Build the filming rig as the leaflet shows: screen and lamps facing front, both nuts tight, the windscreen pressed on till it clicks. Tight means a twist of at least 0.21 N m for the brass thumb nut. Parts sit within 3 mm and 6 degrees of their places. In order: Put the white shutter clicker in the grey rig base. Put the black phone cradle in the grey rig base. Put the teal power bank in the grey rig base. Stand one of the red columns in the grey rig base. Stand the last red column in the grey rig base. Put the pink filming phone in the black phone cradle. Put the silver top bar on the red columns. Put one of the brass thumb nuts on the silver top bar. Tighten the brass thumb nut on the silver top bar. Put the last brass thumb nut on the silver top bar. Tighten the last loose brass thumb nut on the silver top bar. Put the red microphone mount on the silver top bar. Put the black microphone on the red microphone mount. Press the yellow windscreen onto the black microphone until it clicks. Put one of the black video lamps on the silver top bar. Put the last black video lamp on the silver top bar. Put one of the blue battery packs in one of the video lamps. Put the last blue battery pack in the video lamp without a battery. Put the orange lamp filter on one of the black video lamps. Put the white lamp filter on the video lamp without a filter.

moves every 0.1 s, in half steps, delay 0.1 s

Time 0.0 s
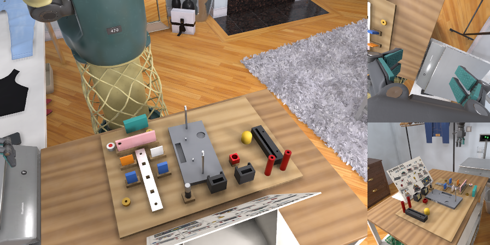C547 R374646353500600500408500460112e378522454

hold
B502500506
B508500521
R506500499 B515500538
R511502496 B519501549
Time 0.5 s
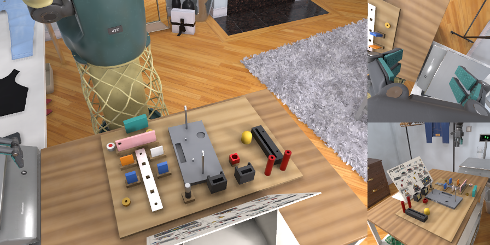C547 R388646349501600500411501455112e386522450

B519501551
B516501541
R496496504 B510500523
hold
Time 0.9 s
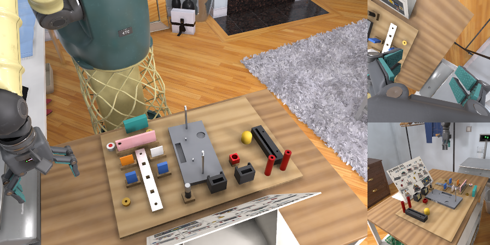C547 R418646343500600500416500445112e403522444

R491498502
hold
hold
R503500503
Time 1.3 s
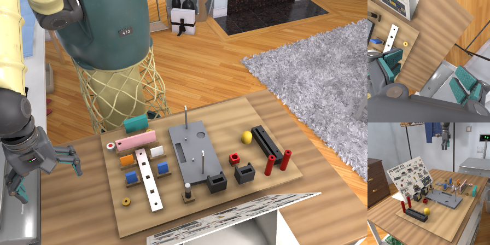C547 R418646343500600500417500445112e404522443

R500502518
R500504540500498500460
R504516571500496500460
R507528595500494500460
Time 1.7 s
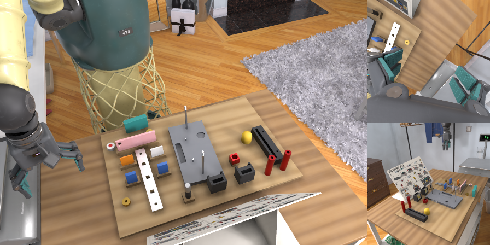C547 R418647348500600500417500444108e404520445

R508538608500492500460
R505542611500492500472
R505548611501494501500
R506550609501494501500
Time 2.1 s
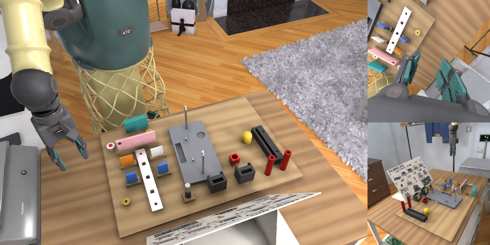C547 R419657374500600499421500439048e405513458

R509554610501494499500
R505558608501494499500e509492522
R504562604500494500500e516498512
R507566601501494501500e514504501
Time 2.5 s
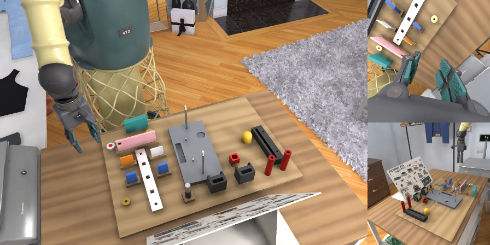C547 R421670398500600499423499436048e407511462

R507572598503494500500e512512484
R505578592501494499500
R504584582500494500500
R504592574500496500500
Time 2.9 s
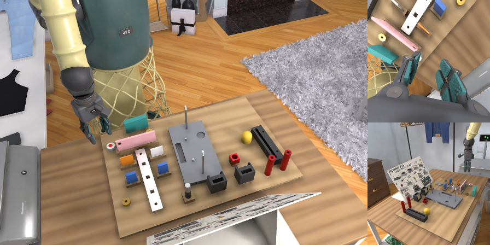C547 R422687417500600499426499432048e411516457

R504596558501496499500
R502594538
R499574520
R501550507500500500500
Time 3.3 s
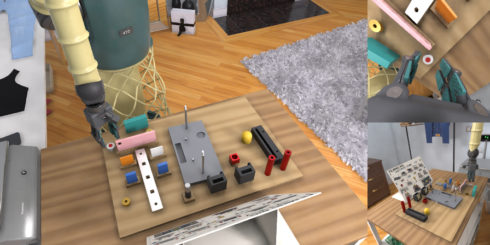C547 R422705426500600500428500431048e415526444

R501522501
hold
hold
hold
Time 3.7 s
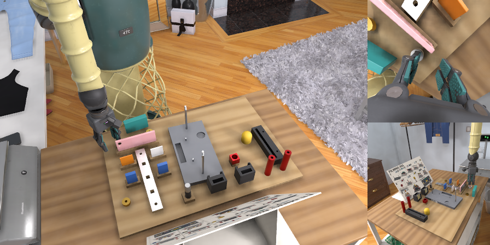C547 R422709427500600500428500431048e417531438

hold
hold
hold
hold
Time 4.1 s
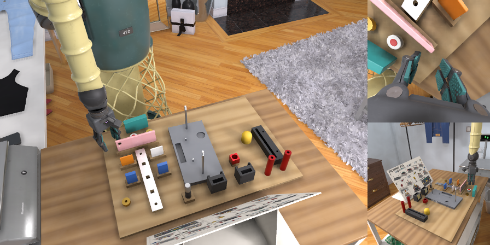C547 R422709427500600500428500431048e417531438

R501480501
R505456503500504500500
R522428513500516500500
R540418524500530500500
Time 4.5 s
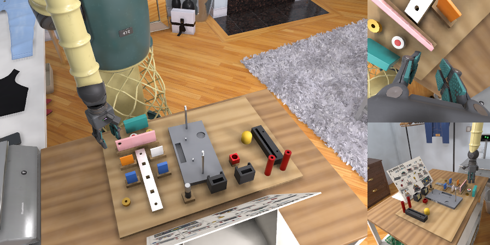C547 R424701427500600500424500435048e417524447

R564446536500546500500
R580490542500558500500
R573542537501554501500
R554576527501540499500
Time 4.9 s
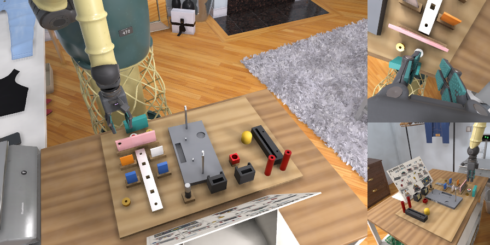C547 R439697435499600500406499467048e431522462

R529576514501522499500
R508554503
R503528503
R501508504499500499500
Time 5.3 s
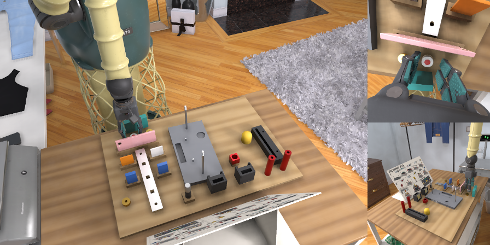C547 R442709437500600500403500476048e436532452

hold
hold
R501512501
R504522502
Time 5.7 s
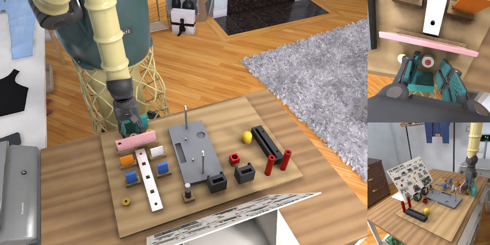C547 R443710438500600500403500476047e436532451

R503528500
R500526500
R499516501
R500504503501500499460
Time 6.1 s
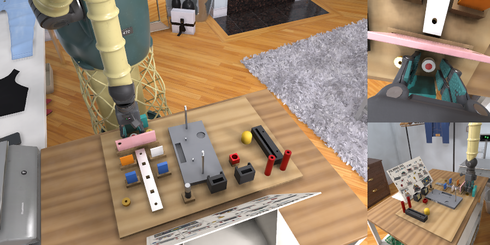C547 R443715438500600500403500476048e437537446

R501500501500500500460
R500500500500500500460
R500500500500500500470
hold
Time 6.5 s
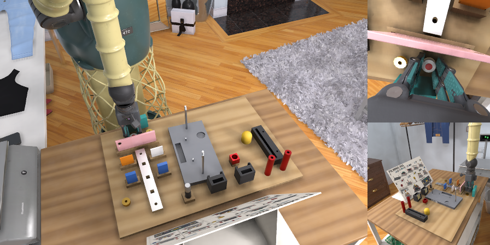C547 R443715438500600500403500476028e436537445

hold
hold
hold
hold
hold
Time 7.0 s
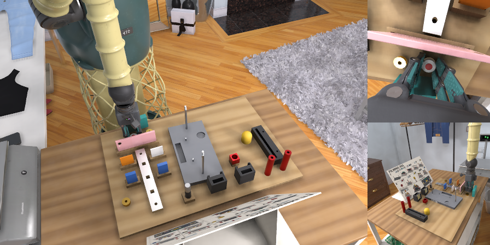C547 R443715438500600500403500476028e436537445

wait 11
R500500500
hold
hold
R500498500
R500488500e480488496
R500472500e458474495
R506440500e414450494
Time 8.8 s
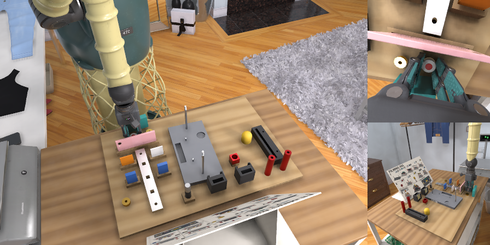C547 R443714438501600501403501476028e435536445

R513400499499502501500e364422498
R534362494496506501500e323404500
R557334486493510504500e301400505
R591330478490516504500e324416510
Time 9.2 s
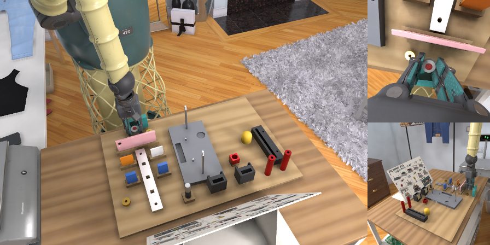C547 R448700440501600505402502478028e417525446

R616354477489520502500e387448512
R622416490497518500500e483488507
R629462498501518499500e541510507
R635476498501520499500e562518506
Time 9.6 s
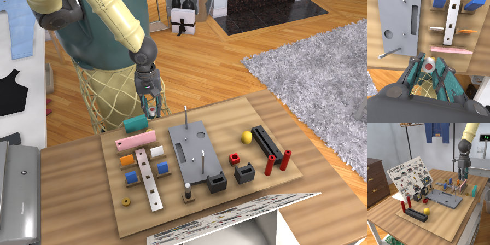C547 R473678437500600500400500492028e407519448

R630486499501520499500e576526507
R626498500501520499500e583532506
R622510499499518499500e585536508
R595520498499514499500
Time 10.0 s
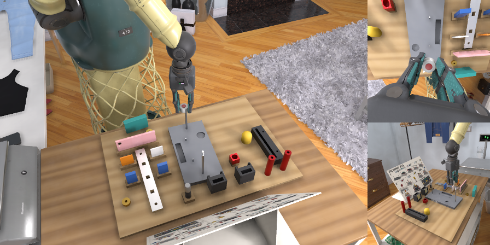C547 R500677437499600500400499507028e425526450

R561524502500508497500
R527542500500504497500
R507568499
R501596499e548554476
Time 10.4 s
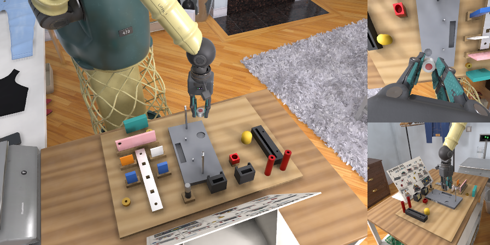C547 R508686437500600500401500511028e435533449

R501612501e555566472
R499598501e552560483
R499568501e540542494
R499534501
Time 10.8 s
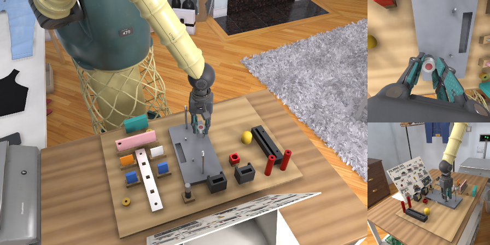C547 R508706437500600500401500511028e446545445

hold
hold
R500500500
hold
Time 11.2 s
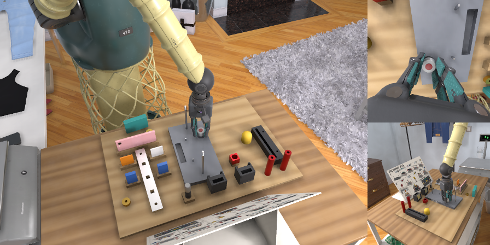C547 R508708437500600500401500511028e447546445

R501504501
R500506503
R500508503
R501510501
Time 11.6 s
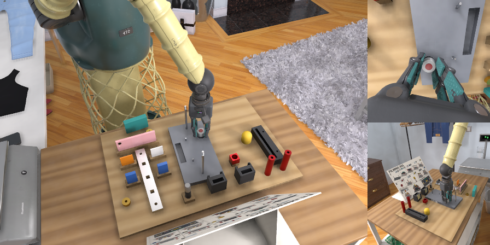C547 R508709437500600500401500511028e448547445

R501510501
R499508501
R499506501
R500506500
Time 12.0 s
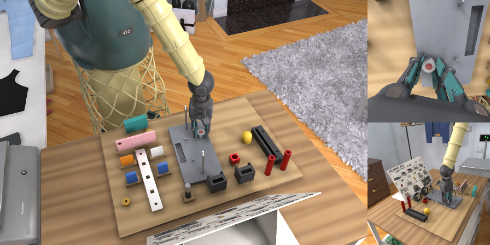C547 R508711437500600500401500511028e449548445

R500506500
R500506500
R500504500
hold
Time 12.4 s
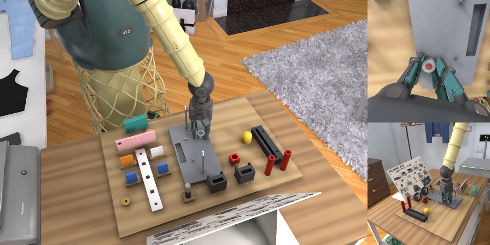C547 R508712437500600500401500511028e449549445

hold
R500500500500500500514
hold
hold
hold
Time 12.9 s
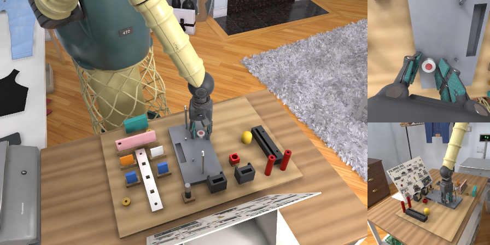C547 R508712437500600500401500511042e449549445

R500494500
R500478500
R506466500
R520468498500496500500
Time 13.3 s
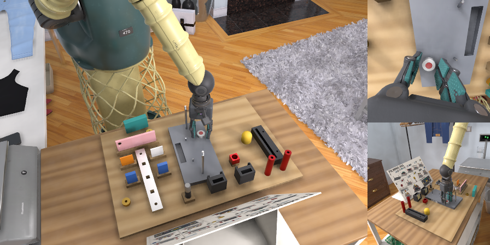C547 R509708437500600500401500511042e448546446

R546474491500490500514
R580478482500482500500e504528475
R609480475500478500500e516546470
R621484473500476500500
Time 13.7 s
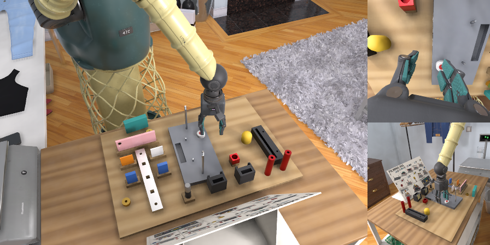C547 R524703434500600500400500499057e449551442

R626486473500474500500
R630490475501472499500
R629496474500474497500
R623508473499474499500e555592499
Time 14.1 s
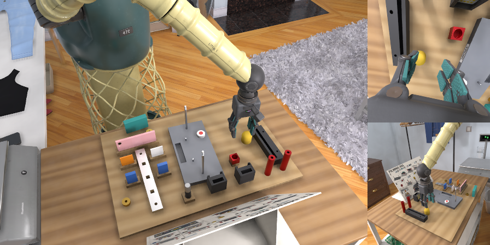C547 R552700428500600501402500480056e458567439

R609518478499476499500e554594503
R573530486499484499500e541576504
R540530494497492497500
R514518498
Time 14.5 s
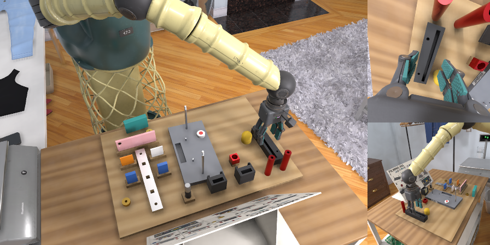C547 R568705424499600501405500468056e467584439

hold
hold
hold
R500520500
